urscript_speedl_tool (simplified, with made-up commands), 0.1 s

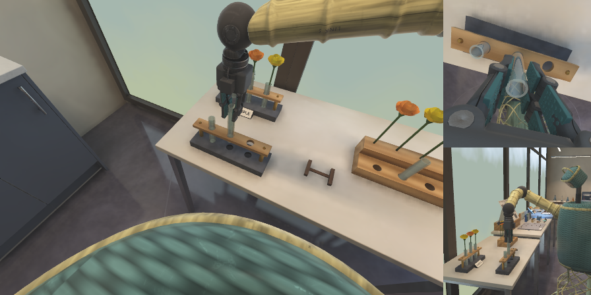R 32 394 454, -1 100 1, 88 1 -48, 21. Camera 601, 0 79 62, 100 0 0

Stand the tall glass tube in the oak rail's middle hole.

speedl(in_tool([0.001, 0.001, 0.078, 0.00, 0.00, 0.00]), a=5)
rq_move(255)
